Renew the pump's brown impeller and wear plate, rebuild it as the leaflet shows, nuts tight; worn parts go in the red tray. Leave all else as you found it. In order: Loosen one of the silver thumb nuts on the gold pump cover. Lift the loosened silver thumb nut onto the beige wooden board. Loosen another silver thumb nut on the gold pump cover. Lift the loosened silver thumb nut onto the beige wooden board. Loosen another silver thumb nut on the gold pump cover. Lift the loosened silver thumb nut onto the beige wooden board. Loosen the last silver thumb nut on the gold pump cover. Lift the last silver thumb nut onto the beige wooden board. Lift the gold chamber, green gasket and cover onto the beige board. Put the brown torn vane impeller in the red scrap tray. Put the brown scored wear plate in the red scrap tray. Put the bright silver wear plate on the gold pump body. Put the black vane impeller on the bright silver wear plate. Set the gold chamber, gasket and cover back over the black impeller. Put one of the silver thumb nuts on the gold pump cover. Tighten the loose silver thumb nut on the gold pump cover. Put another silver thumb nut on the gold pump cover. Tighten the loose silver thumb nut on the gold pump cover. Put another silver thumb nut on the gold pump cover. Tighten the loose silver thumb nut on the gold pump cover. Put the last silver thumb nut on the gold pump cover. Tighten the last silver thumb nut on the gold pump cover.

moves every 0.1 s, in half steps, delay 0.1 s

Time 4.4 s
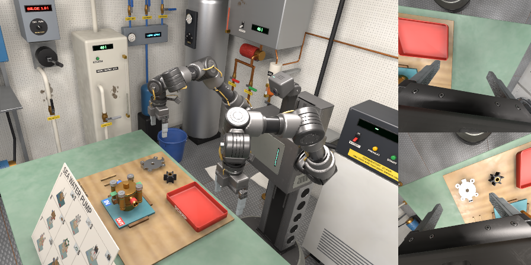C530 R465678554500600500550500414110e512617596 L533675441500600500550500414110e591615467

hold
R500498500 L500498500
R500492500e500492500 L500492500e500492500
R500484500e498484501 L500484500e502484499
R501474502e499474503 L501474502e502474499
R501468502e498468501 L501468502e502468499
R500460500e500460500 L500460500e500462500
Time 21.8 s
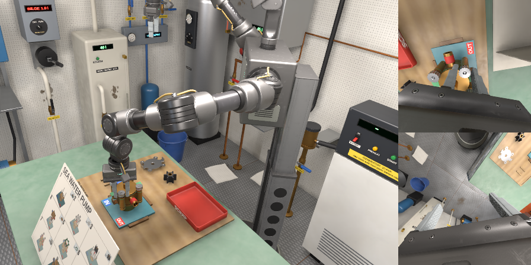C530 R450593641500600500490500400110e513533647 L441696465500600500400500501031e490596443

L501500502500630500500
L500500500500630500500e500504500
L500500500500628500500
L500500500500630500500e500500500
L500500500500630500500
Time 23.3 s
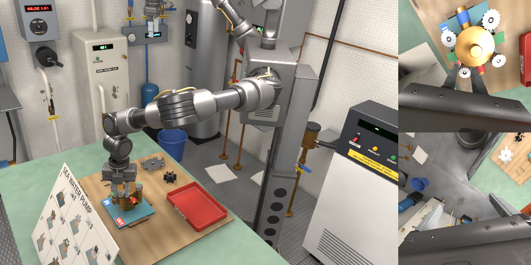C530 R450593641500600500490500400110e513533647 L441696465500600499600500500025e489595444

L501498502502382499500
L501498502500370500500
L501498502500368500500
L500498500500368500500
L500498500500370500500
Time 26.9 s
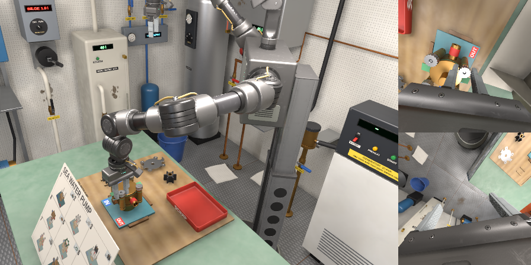C530 R450593641500600500490500400110e513533647 L441695465500600501415500447030e490599442

L500500500498630501500
L500498500498630501500e498488504
L501500502500628500500
L500500500500630500500e502502496
L500500500500630500500e502504496
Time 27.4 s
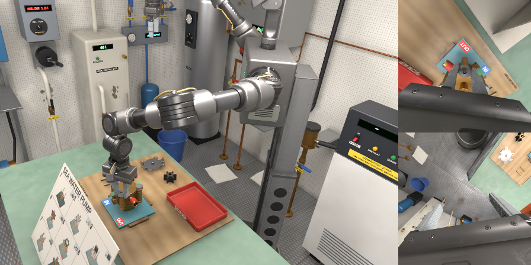C530 R450593641500600500490500400110e513533647 L441696466500600500416500554030e489596444

L502500499500628500500
L501500502500628500500e500502500
L498498501500630500500
L500500500500630500500e501504497
L500498500500630500500
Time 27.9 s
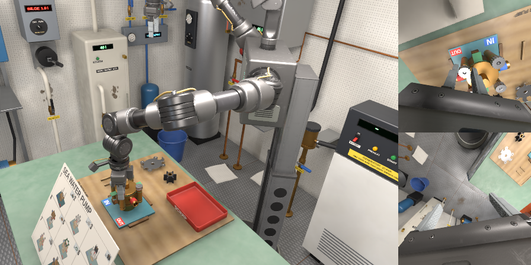C530 R450593641500600500490500400110e513533647 L440696465500600500512500599030e489596444

L502500499500628500500e502506496
L500500500500630500500
L500500500500630500500e502502496
L500498500500630500500
L501500502500612500470
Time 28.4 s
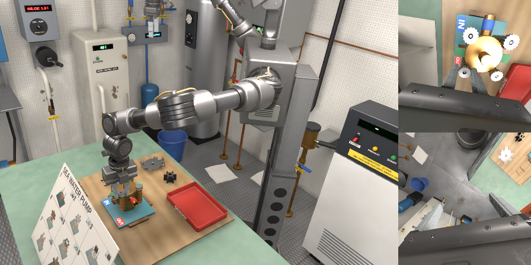C530 R450593641500600500490500400110e513532647 L440695465500600500595500532030e489596443

L501498502500528500500
L500500500500436500500
L499500498500384500500
L502500499500370500500
L502500499500368500500
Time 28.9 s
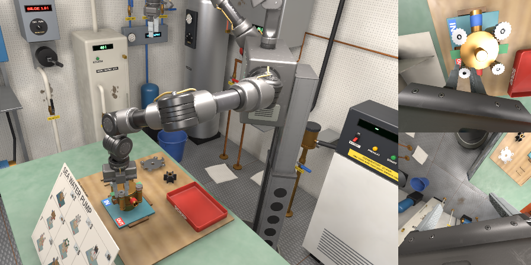C530 R450593641500600500490500400110e513532648 L440695466500600500587500549025e490598443

L502500499500370500500
L502500499500370500500
L502500499500370500500
L503500501500372500500
L503500501500370500500e502502499
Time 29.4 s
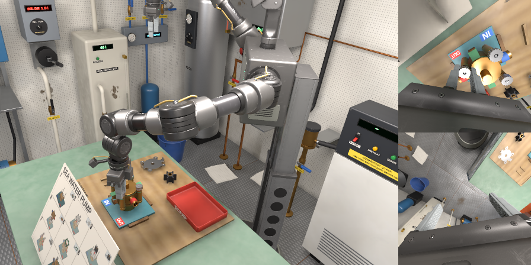C530 R450593641500600500490500400110e513532648 L440695465500600500493500600025e491604441

L503500501500370500500
L503500501500372500500e502498499
L501500502500370500500e503500501
L501500502500372500500e500498500
L501500502500372500500e501494502
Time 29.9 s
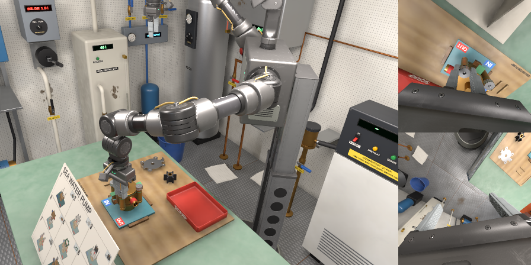C530 R450593641500600500490500400110e513533647 L440695465500600500407500537025e491604441

L501500502500372500500
L501500502500370500500e502498499
L501500502500368500500
L499500503500370500500e500502500
L499500503500370500500e501496502
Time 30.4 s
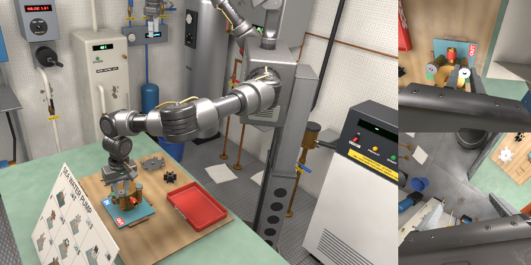C530 R450593641500600500490500400110e513533647 L441695465500600500426500432025e491604441

L498500501500370500500
L498500501500372500500e500498500
L498500501500370500500
L498500501500378500500
L497500499500418500500
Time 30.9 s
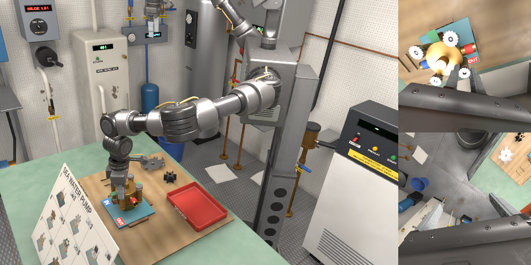C530 R450593641500600500490500400110e513533647 L441695465500600500528500404025e492605441

hold
hold
hold
hold
L499500498498550501510e498488501
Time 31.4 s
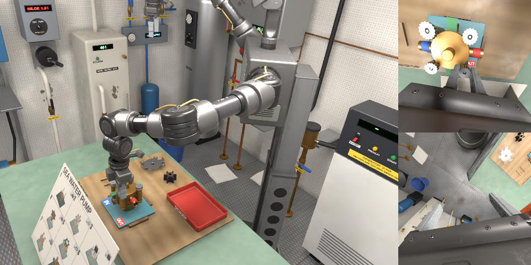C530 R450593641500600500490500400110e513533647 L441695466500600500551500414025e492605441

L499500498498600501506
L497500499500626500500
L500500500500630500500e498482504
L501500502500628500500
L503500501500628500500e495480508
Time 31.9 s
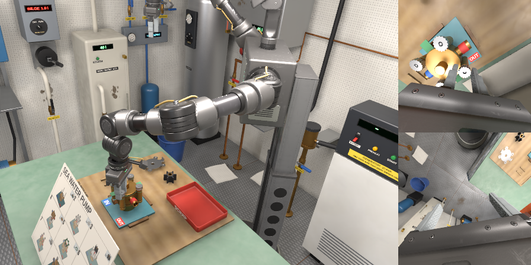C530 R450593641500600500490500400110e513533647 L440695465500600500456500410031e491601442

L501498502500628500500
L500498500500630500500
L500500500500632500500e494478509
L500500500500630500500
L500500500500630500500e498488504
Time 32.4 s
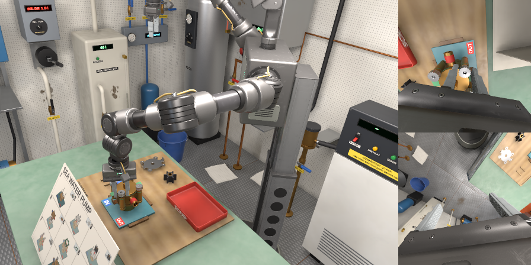C530 R450593641500600500490500400110e513532648 L440695465500600500400500501031e489596443

L500500500500630500500e500504500
L500500500500630500500
L500498500500630500500e501502497
L500500500500630500500
L502500499500628500500e502502496
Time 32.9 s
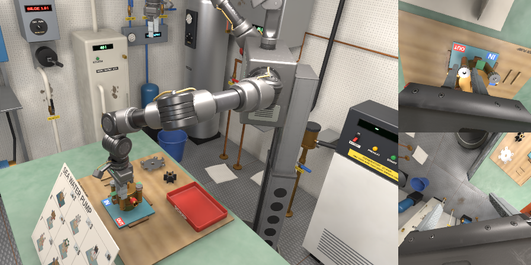C530 R450592641500600500490500400110e513532648 L441695465501600500458500591031e489596444

L501500502501628502500
L500498500501628502500e504500495
L500498500500630500500
L502500499500628500500e500504500
L501500502500630500500
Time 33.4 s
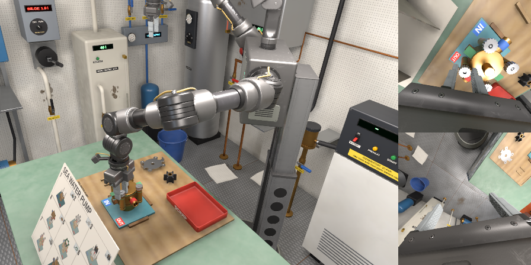C530 R450593641500600500490500400110e513533647 L441695465500600500563500578031e489596444

L500500500500630500500e502506496
L498500501500630500500
L502500499500614500470
L500500500500532500500
L500500500500438500500
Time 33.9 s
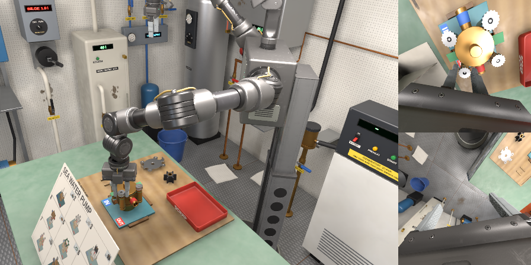C530 R450593641500600500490500400110e513533647 L441695465500600500600500500025e489595444

L500500500500382500500
L500500500500370500500
L500500500500370500500
L500500500500370500500
L500500500500372500500
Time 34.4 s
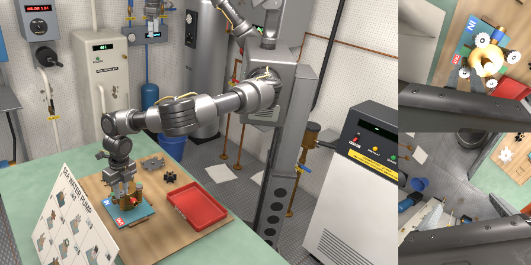C530 R450593641500600500490500400110e513533647 L440695465500600500548500588024e491601442

L500500500500370500500
L500500500500370500500e501512497
L500500500500370500500e501498502
L501500502500372500500
L501500502500372500500e500496500
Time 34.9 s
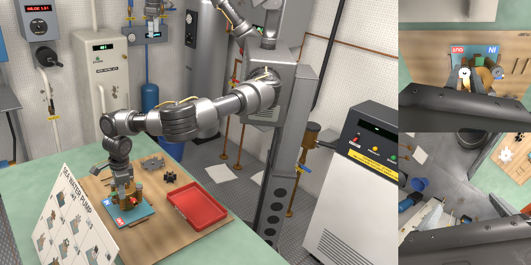C530 R450593641500600500490500400110e513533647 L440695465500600500441500581024e491603441

L501500502500370500500
L501500502500372500500e503498501
L501500502500370500500e500498500
L501500502500370500500
L501500502500368500500e502500499
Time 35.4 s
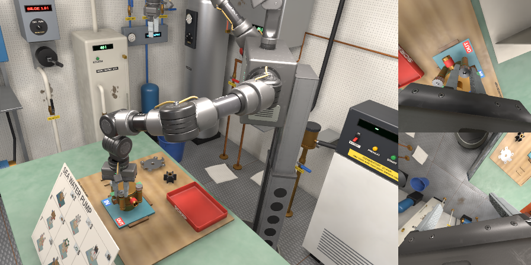C530 R450593641500600500490500400110e513533647 L441695465500600500402500483024e491603441

L500500500500370500500
L500500500500370500500e500496500
L500500500500368500500
L500500500500370500500e502500499
L500500500500370500500e500494500
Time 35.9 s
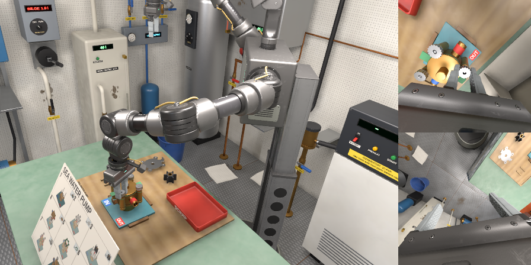C530 R450593641500600500490500400110e513533647 L441695465500600500473500404024e491604441

L500500500500370500500
L500500500500378500500
L500500500500420500500
L500500500500466500500
hold
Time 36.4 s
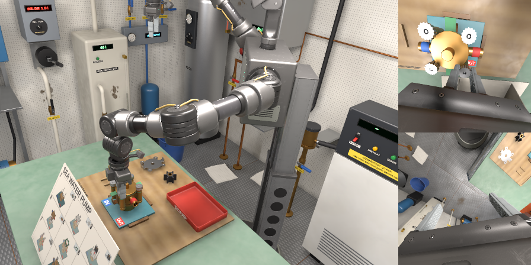C530 R450593641500600500490500400110e513533647 L441695465500600500551500414024e492605441

hold
hold
L500500500500550500510e497488502
L500500500500600500506
L500500500500628500500
L500500500500628500500
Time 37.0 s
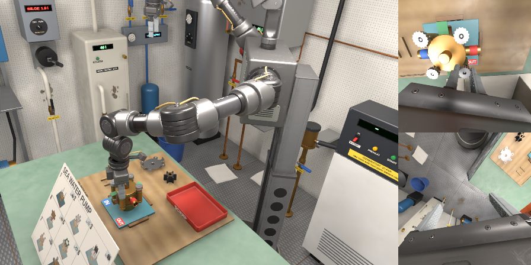C530 R450593641500600500490500400110e513533647 L441695465500600500511500401030e491603441

L500500500500630500500e495478503
L500500500500632500500
L501498502500632500500
L501498502498630501500
L501498502500630500500e496478505
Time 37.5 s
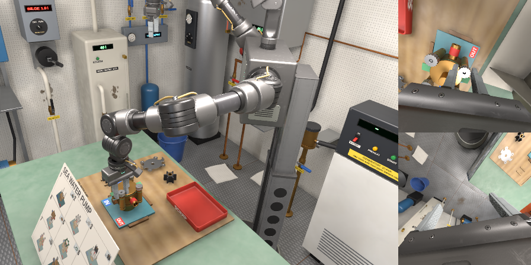C530 R450593641500600500490500400110e513533647 L441695465500600500415501447030e490599442

L500500500500630500500
L500500500500630500500
L500500500500628500500e500496500
L500498500500630500500e502504496
L502500499500630500500
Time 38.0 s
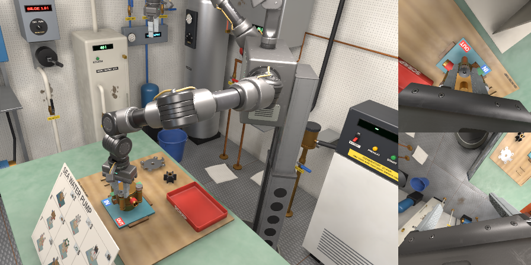C530 R450593641500600500490500400110e513533647 L441695466500600500416500554030e489596444

L500500500500630500500e500498500
L500500500500630500500
L500500500500630500500e502502496
L500498500500628500500e502504496
L500500500500628500500
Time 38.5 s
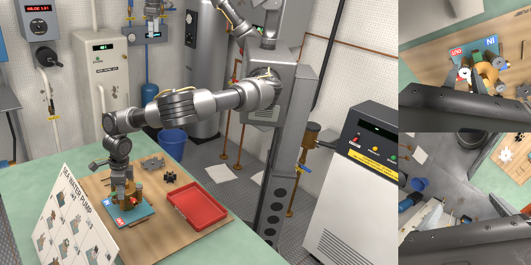C530 R450593641500600500490500400110e513533647 L441695465500600500512500599030e489596444

L500500500500630500500e500498500
L500500500500630500500e500502500
L500500500500630500500
L501500502502630499500e502502496
L501498502500612500470
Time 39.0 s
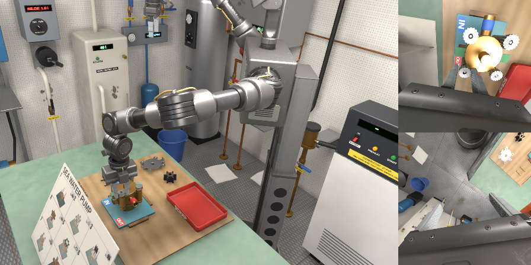C530 R450593641500600500490500400110e513533647 L440695465500600500595500532030e489595444

L502498499500530500500
L500498500500438500500
L500500500500382500500
L500500500500370500500
L500500500500370500500
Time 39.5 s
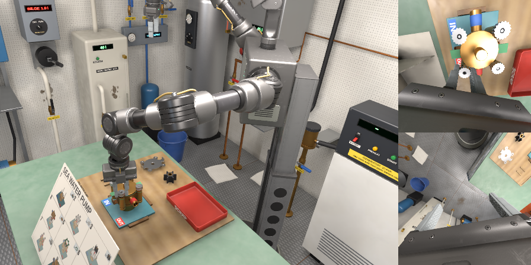C530 R450593641500600500490500400110e513533647 L440695465500600499587500549025e490599442

L502500499500370500500
L502500499500370500500
L502500499500370500500e502512496
L503500501500372500500
L501500502500372500500e501500502
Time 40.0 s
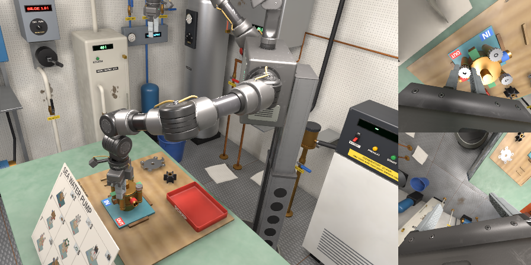C530 R450593641500600500490500400110e513533647 L440695465500600500494500600025e491603441

L501500502500370500500
L501500502500372500500e500498500
L501500502500370500500
L501500502500370500500e499500498
L501500502500370500500e500496500
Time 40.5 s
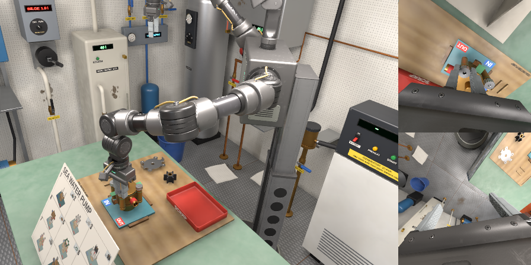C530 R450593641500600500490500400110e513533647 L441695465500600500407500537025e491604441

L501500502500370500500
L501500502500370500500e502498499
L501500502500372500500
L500500500500370500500e502500499
L500500500500370500500e499500498
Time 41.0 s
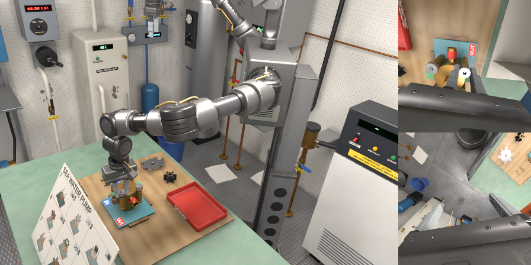C530 R450593641500600500490500400110e513533647 L441695465500600500426500432025e491604441

L500500500500372500500
Re501500502 L500500500500370500500e498496501
L500496500500370500500
L500492500500378500500
L500494500500420500500
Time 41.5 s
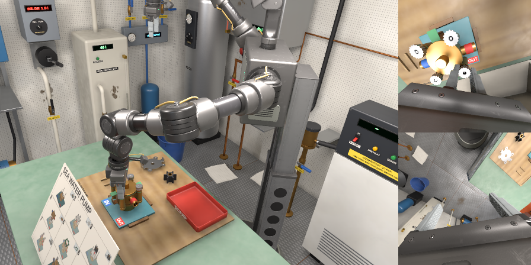C530 R450593641500600500490500400110e513533647 L441695465500600500528500404025e492604441

L500496500500466500500
hold
hold
L500478500500524500500e500474500
L502458499500550500500e502452499
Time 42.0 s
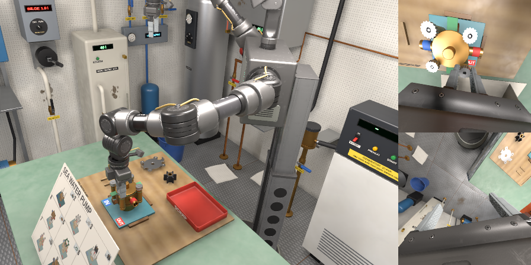C530 R450593641500600500490500400110e513533647 L441694465500600500550500414025e492603440

L508458495500576500500e507452493
L519476486500592500500e515470486
L536500468500598500500e528488473
L552520451500600500500e543498459
L568540436500600500500e561514443
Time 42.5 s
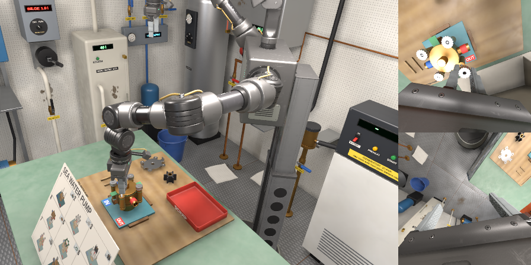C530 R450593641500600500490500400110e513533647 L445688461500600500481500402025e497596435

L576552429500600500500
L575564432500600500500
L565570442500600500500
L545574460500600500500
L527576476500600500500
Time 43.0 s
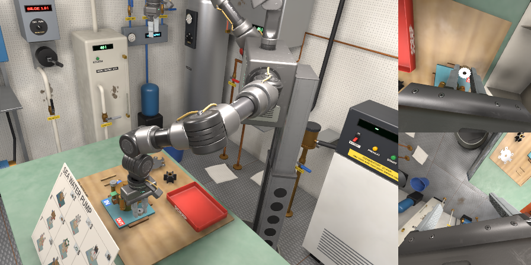C530 R450592640500600500490500400110e513533647 L463703445500600501413501451025e511603424

L512572490498600501500e498538504
L505568497498600501500
L500554500501586502500
L500542500501568502500e493528507
L501526502500540500500
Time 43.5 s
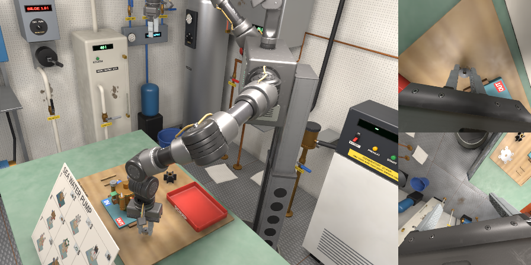C530 R450593641500600500490500400110e513533647 L465720443501600500404500530025e508611426

L502514499500516500510
L500504500500504500509
hold
hold
hold
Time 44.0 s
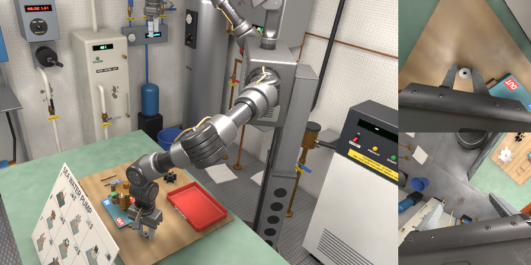C530 R450593641500600500490500400110e513533647 L465723443501600500409501541034e508612427

hold
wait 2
L500478500501530502500
L500454500501562502500
L500430500500594500500
L499420503500612500500
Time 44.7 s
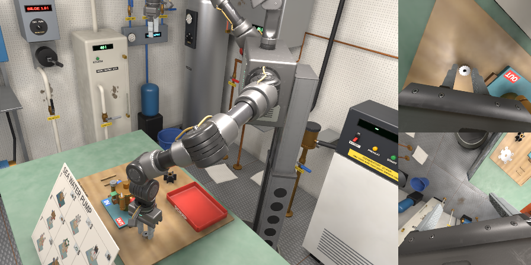C530 R450593641500600500490500400110e513533647 L465717443500600501424500565034e510608425

L496412512500622500500
L488408526500622500500
L476410553500624500500
L465418576499626498500
L457434600499626498500
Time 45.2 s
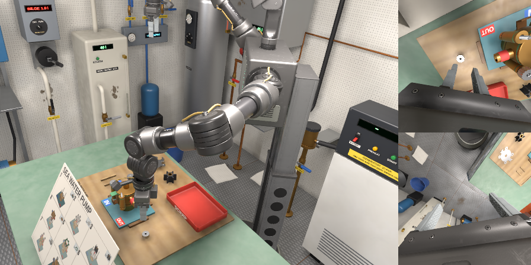C530 R450593641500600500490500400110e513533647 L462695450500600500518500598034e509597426

L451448614499624498500
L450468619500624500500
L450484616500624500500
L454500607500626500500e427482583
L462510590500624500500e438486579
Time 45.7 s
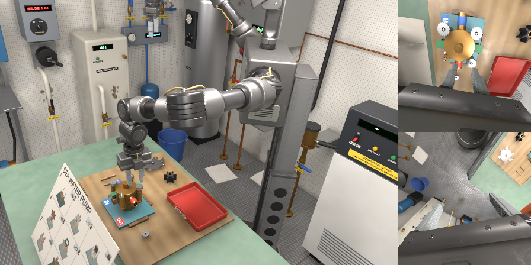C530 R450593641500600500490500400110e513533647 L450685478500600499596500529034e490590444

L472522565502622499500e456496561
L483534541502620499500e469502545
L493544519501604502500
L499546506501584502500
L501532497500550500500
